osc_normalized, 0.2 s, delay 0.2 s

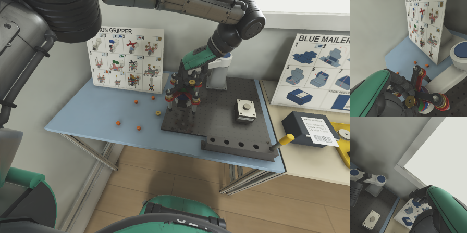R 478 -214 498, 0 0 -100, 100 0 0, 96, tips 15 -12 123, 21 106 124, 4 106 125, -13 107 122, -28 104 102. L 519 35 189, 0 1 -100, -7 -100 -1, 19, tips 16 -29 124, 24 -62 126, 7 -63 125, -10 -41 65, -21 -39 59. Base. Head 11 45. Camera 139 15 481, 59 14 -80, 19 -98 -3

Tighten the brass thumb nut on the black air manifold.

[0.000, 0.000, 0.000, 0.000, 0.000, 0.000, -1.00, 0.000, 0.000, 0.000, 0.000, 0.000, 0.000, 0.000, 0.000, 0.000, 0.000, 0.000, 0.000, 0.000, 0.000, 0.000, 0.000, 0.003, -0.001, -0.012, -0.001, -0.698, 0.96, 0.000, 0.000, 0.000, 0.000, 0.000, 0.000, 0.000, 0.000, 0.000, 0.000, 0.000, -0.011, 0.000, 0.000, 0.000, 0.000, 0.000, 0.000, 0.000, 0.000]
